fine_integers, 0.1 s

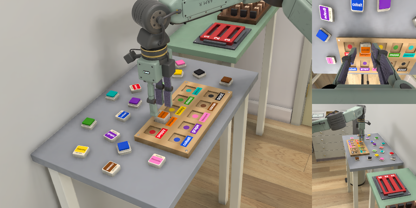R 695 -104 66, 0 0 -100, -36 -93 0, 41. Camera 540 672 624, 17 -80 -57, -99 -15 -8
69507,-10426,6619,-30881,5727,-57,4106

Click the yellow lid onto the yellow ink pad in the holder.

72626,-8243,7119,-31003,5190,73,4904
